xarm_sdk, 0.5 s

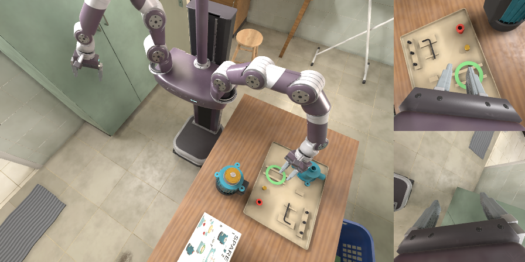R 323 -430 354, 32 -29 -90, 54 -73 42, 94. L 224 626 125, 51 -5 -86, -46 -86 -22, 34. Base. Camera 598 372 1004, -37 -25 -89, -50 87 -3
right.set_servo_cartesian([322.9, -429.6, 353.8, 155.0, -4.2, 38.7])
right.set_gripper_position(850)
left.set_servo_cartesian([223.7, 625.8, 125.1, -165.3, -27.6, -35.1])
left.set_gripper_position(309)
base.move(0.0, 0.0, 0.0)

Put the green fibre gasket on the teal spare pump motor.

left.set_servo_cartesian([203.7, 654.8, 93.1, -178.5, -34.6, -1.4])
base.move(0.1, -0.1, 0.0)
